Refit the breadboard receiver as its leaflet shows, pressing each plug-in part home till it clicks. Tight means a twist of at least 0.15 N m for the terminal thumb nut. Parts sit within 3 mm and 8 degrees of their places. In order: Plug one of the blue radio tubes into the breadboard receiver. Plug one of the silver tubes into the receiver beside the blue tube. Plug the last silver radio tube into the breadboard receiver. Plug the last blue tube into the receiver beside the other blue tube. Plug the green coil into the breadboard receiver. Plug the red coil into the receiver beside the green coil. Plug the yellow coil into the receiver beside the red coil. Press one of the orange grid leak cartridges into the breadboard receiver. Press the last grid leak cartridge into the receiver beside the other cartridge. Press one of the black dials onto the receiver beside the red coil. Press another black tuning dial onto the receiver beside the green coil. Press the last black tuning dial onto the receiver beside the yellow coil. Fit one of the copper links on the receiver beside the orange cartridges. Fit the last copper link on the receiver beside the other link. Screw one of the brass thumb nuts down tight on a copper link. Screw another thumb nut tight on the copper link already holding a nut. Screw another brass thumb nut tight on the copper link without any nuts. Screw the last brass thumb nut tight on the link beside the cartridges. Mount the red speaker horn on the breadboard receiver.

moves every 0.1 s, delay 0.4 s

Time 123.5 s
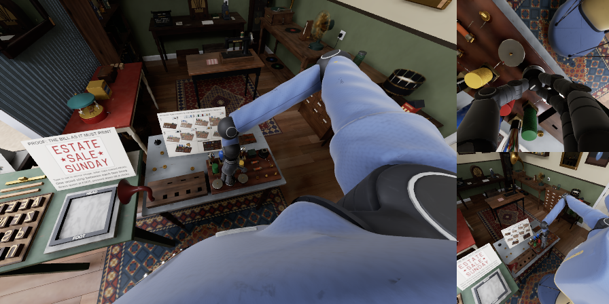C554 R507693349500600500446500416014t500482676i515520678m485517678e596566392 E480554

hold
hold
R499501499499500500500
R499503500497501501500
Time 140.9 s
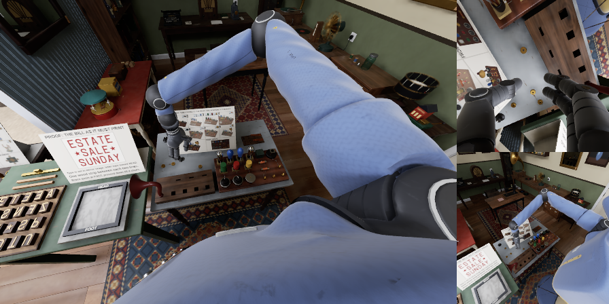C554 R440672375500600500465500406040t500468676i515530678m485531678e536542397 E480554

R529500509e530497501 B500516513
R530500509500502499500e528496500 B500517513
R529500509500503499500e531497500 B500517513
R530500509500503500500e532498499 B500517514
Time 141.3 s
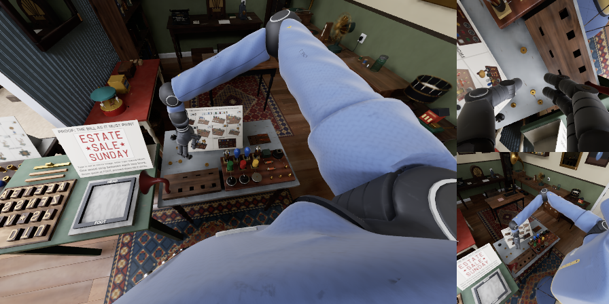C554 R451673380500600500462500408040t500468676i515530678m485531678e548542398 E480554

R531500509500503500500e532498498 B500517514
R533501508500503500500e532499497 B500517514
R533500507500503500500e533498496 B500517514
R532500507500503500500 B499518514
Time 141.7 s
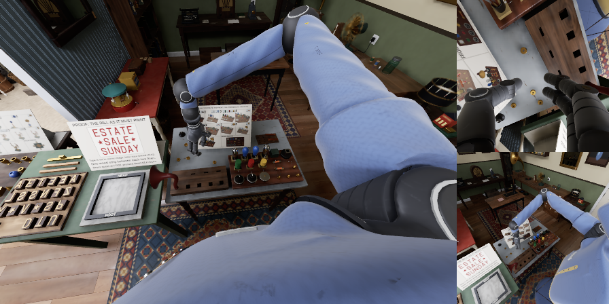C554 R464671384500600500458500409040t500468676i515530678m485531678e561540398 E480554

R532501507500503499500 B499518514
R530499507500502499500 B500517513
R530501507500502500500 B500516513
R531501507500503500500e531497493 B500516513
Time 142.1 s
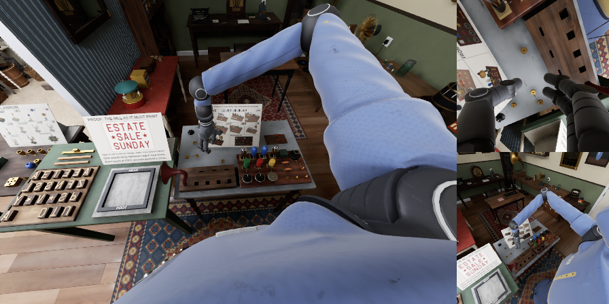C554 R478671388499600500454500411040t500468676i515530678m485531678e575538397 E480554

R530500505500503500500 B500516513
R528500505500502500500 B500516512
R526501504500502499500 B500515512
R525500504500502499500 B500514511
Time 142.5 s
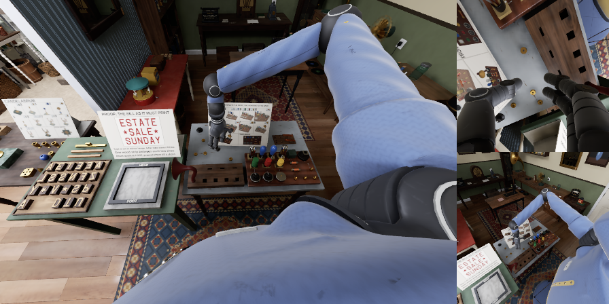C554 R491671392500600500451500413040t500468676i515530678m485531678e588539395 E480554

R524500503500502500500 B499512510
R523500503500502500500e524498491 B499512509
R521500502500502500500e520497492 B500511509
R518500501500502499500e518499493 B500510508
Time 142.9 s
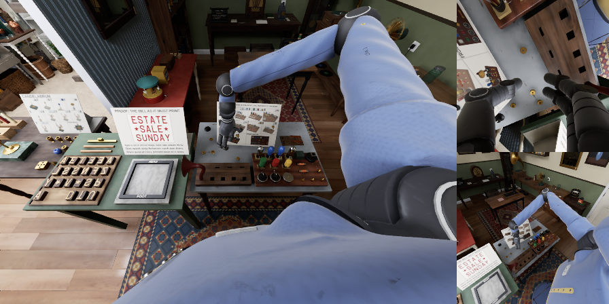C554 R503672395500600500448500415040t500468676i515530678m485531678e600539392 E480554

R515500502e516500494 B500509507
R514501501500501500500e513500494 B500508506
R512500501 B500507506
R510501500500501500500 B500505505
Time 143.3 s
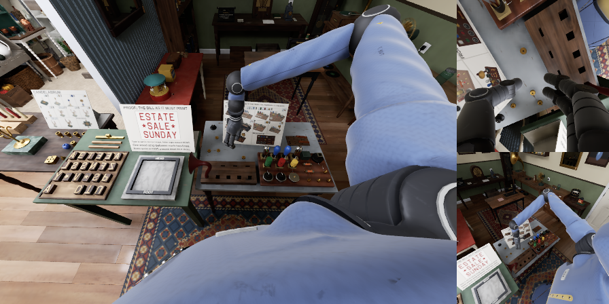C554 R512671397500600500446499416040t500468676i515530678m485531678e609538389 E480554

R508500500 B500504503
R505500499 B500503502
R502500499
R500500499
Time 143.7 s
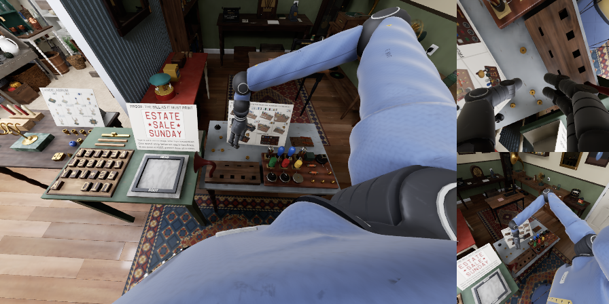C554 R518672398500600500444499417040t500468676i515530678m485531678e614538386 E480554

R500500499
hold
hold
R493504506
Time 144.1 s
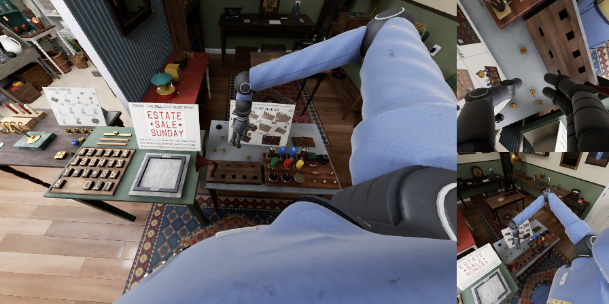C554 R520672398500600500444499417040t500468676i515530678m485531678e616539385 E480554

R485507516
R472508528
R461505538e460503516
R456499543e452497517
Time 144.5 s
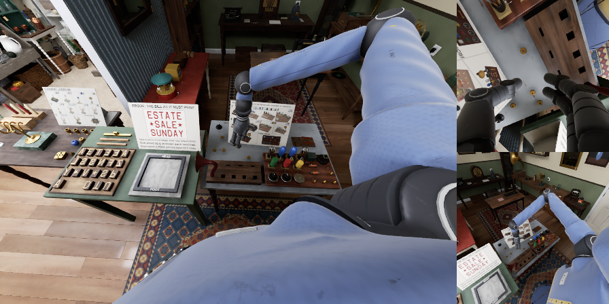C554 R520672398500600500444499417040t500468676i515530678m485531678e616539385 E480554

R456494547
R459492550
R464496551
R469497555e454500509
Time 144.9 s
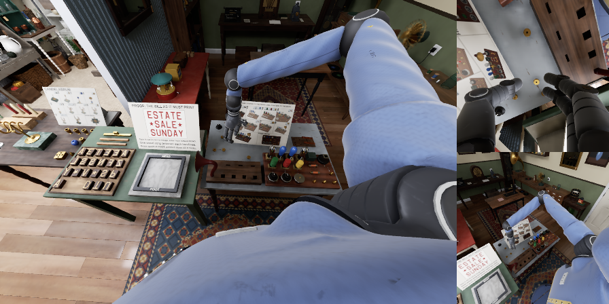C554 R507674411500600499444499417040t500468676i515530678m485531678e603540390 E480554

R474501557
R481508559502502500500
R487517558502505500500
R495528553502510500500
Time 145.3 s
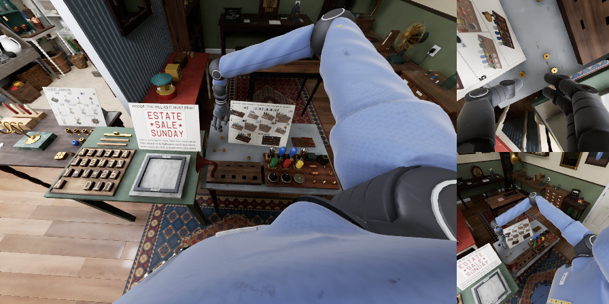C554 R491673433500600498444499417040t500468676i515530678m485531678e584541396 E480554

R500537544502514500500
R503542530502514500500
R503541518503512500500
R503536507503508500500e485527499
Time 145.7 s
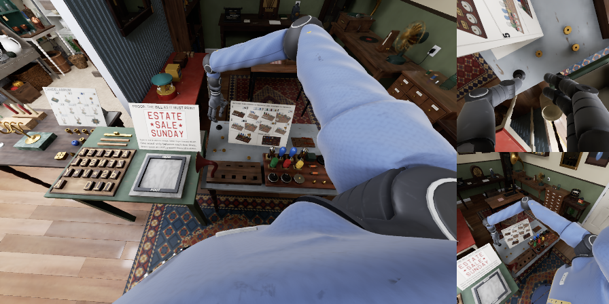C554 R483679458500600498440498420040t500468676i515530678m485531678e564545398 E480554

R502530501502505500500
R501520499
R501512499
R501507498
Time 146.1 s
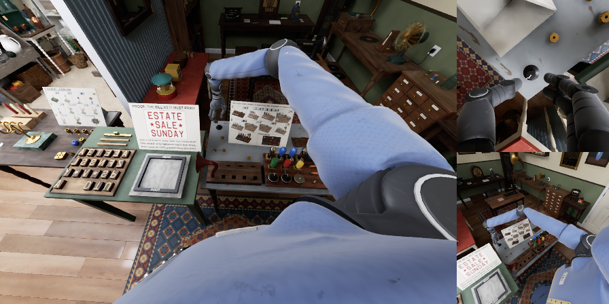C554 R484695470500600499426499432040t500468676i515530678m485531678e552560397 E480554

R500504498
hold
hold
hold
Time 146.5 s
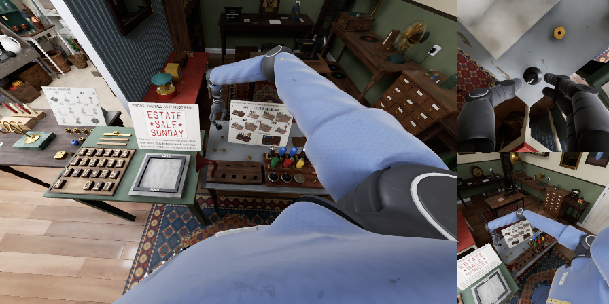C554 R484702470500600500424500435040t500468676i515530678m485531678e549565397 E480554

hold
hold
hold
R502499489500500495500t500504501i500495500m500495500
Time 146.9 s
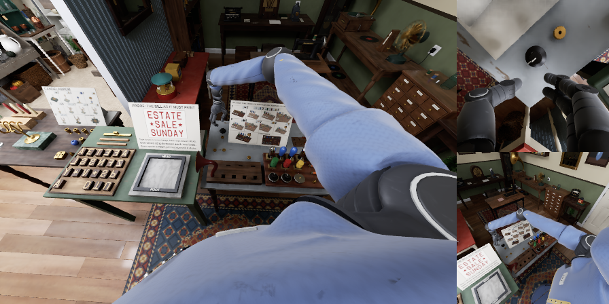C554 R484703470500600500424500435040t500468676i515530678m485531678e549566397 E480554

R504498480499500491500
R508501478499500490500t500504501
R513505481499500491500t500507498i500494498m500493498
R512507485t500501500i500499500m500499500
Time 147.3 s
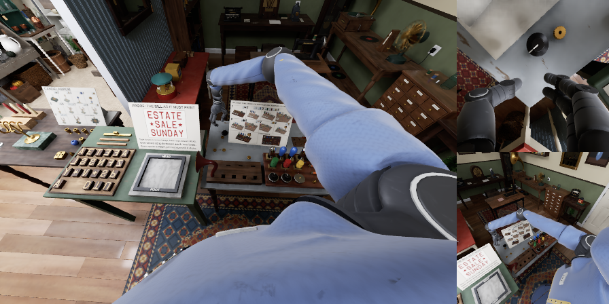C554 R484703470500600500424500435040t500468676i515530678m485531678e549566397 E480554

R508505490
R504503495500500499500i500502501
R501502497t500499500m500501500
hold
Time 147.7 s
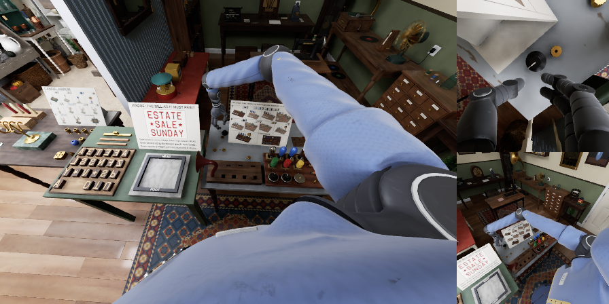C554 R489704462513599499425509435027t500475676i515524677m485524678e547564397 E480554

R499501498
hold
hold
hold
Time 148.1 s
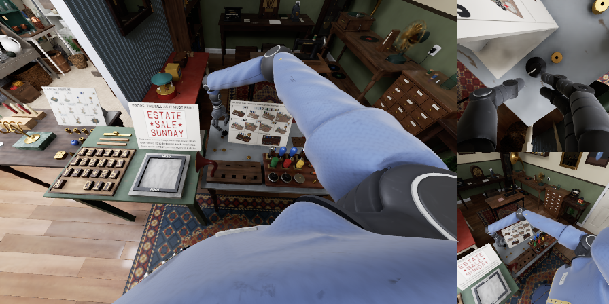C554 R490705461514599499425510435030t500473677i515525678m485525678e548565397 E480554

R501494493501490500500
R502491487502481501500
R506494485503477501500
R508502486503478501500
R508506490502484501500
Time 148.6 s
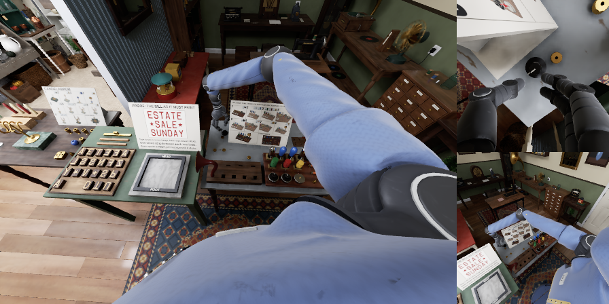C554 R490705461514599499425510434030t500473677i515525678m485525678e548565397 E480554

R504506495501490501500
R502504498501495500500
hold
R500501499
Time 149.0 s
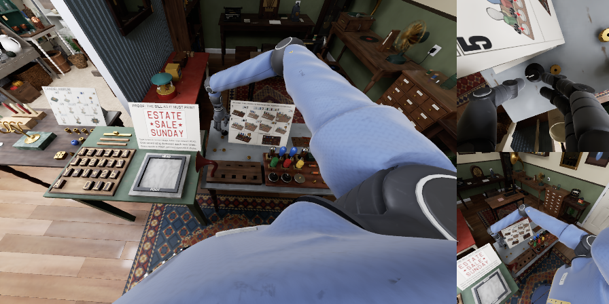C554 R492703456512599507448512416030t500473677i515525678m485525678e558559398 E480554

hold
hold
hold
R500508500t500505500i500495500m500495500
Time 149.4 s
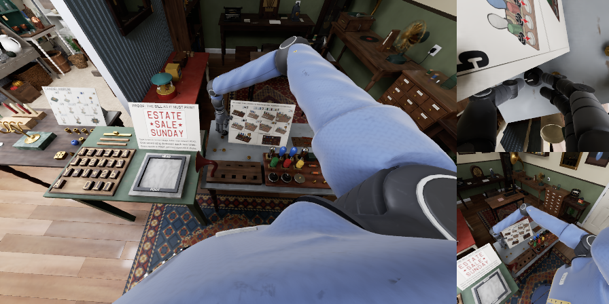C554 R494705454511599509456513411030t500473677i515525678m485525678e560558398 E480554

R501516501
R501518501t500505500i500495500m500495500
R501513500t500505500i500495500m500495500
R501506499t500502500i500495500m500495500
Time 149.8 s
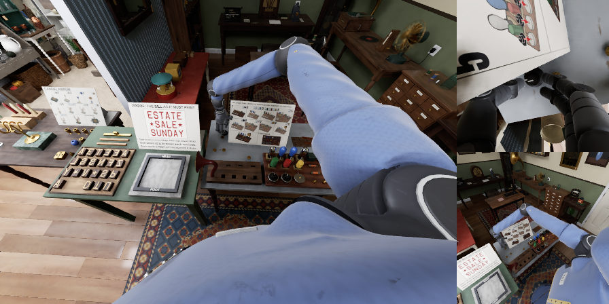C554 R494706455511599509456513411030t500473677i515525678m485525678e560558398 E480554

Rt500500499i500499500m500495500
Rt500507498i500495498m500496499
Rt500520492i500486494m500488495
Rt500532485i500477490m500480491
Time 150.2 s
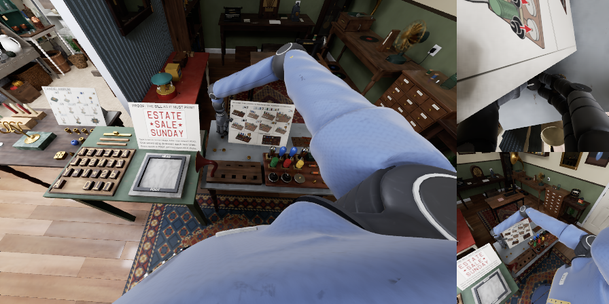C554 R494712456511599509456513411020t500478677i515521678m485520678e559563397 E480554

Rt500534482i500474488m500476489
R500499498i500474488
R499491497
R496480495i500473488
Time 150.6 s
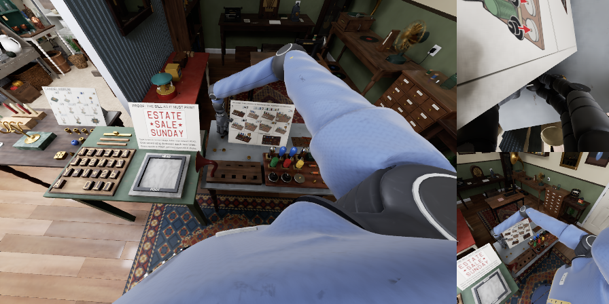C554 R494712456511599509456513411017t500479677i515519678m485517678e559563398 E480554

R488466486500500500500t500527487i500477490m500480491
R482458474t500522490i500480492m500484493
R486451465t500523489i500479491m500482492e511468501
R497449459t500527487i500476490m500480491e521463500
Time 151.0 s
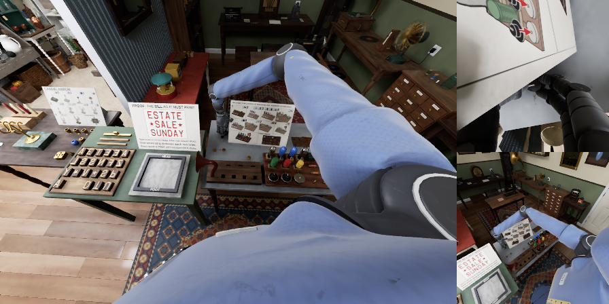C554 R494711455511599509456513411014t500481675i515519678m485517677e559562398 E480554

R514452458t500530485i500474488m500477489
R529458457499499500500t500531484i500472488m500476489
R541464460
R549471461e556479487
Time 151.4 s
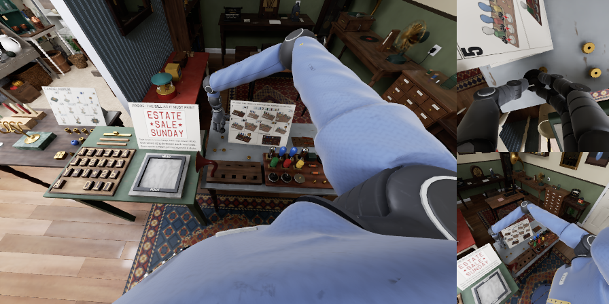C554 R489694446510599510456513411014t500481675i515519678m485517677e564551398 E480554

R554478463498500499500e557483484
R557482463498499499500e560486480
R558487464e561490477
R559490465
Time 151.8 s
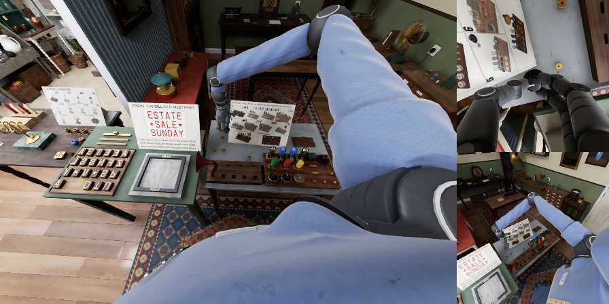C554 R500676429510599511457514411014t500482675i515519678m485517677e584538396 E480554

R559493464
R559496464499499499500
R558499463e558503464
R558500463e559506459
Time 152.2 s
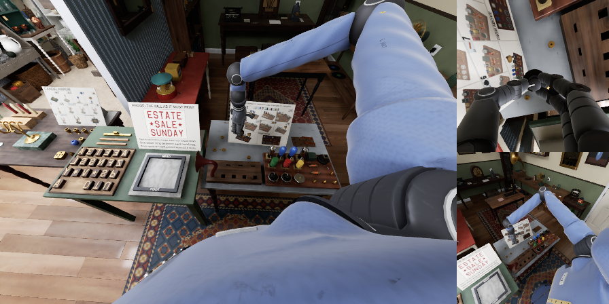C554 R524667415510599511458514410014t500482675i515519678m485517677e609531388 E480554

R557502462e560510454
R557505461e560512449
R554507462499499499500t500528486i500474488m500477489
R550509463t500525489i500476490m500480491
